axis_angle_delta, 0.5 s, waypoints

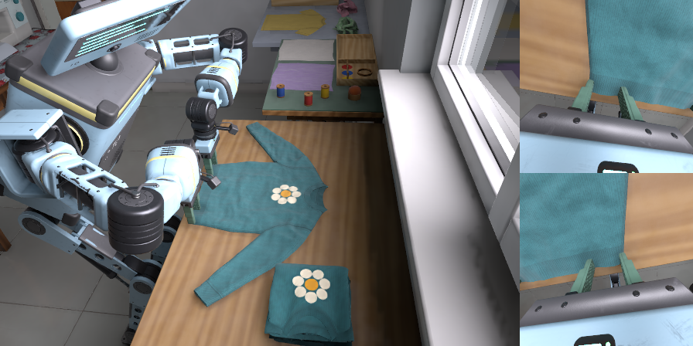R 340 -126 14, 0 0 -100, 0 -100 0, 45. L 343 83 14, 1 -1 -100, -2 -100 1, 44. Base. Camera 683 -891 798, -15 76 -63, 99 14 -6

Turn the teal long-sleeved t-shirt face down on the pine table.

right position: 0.0 0.8 -0.3; rotation: -0.33 0.94 0.08 0.4; gripper: 2.7
left position: 0.1 -0.9 -0.2; rotation: 0.84 0.52 -0.12 0.4; gripper: 2.6
base: 0.0 0.0 0.0
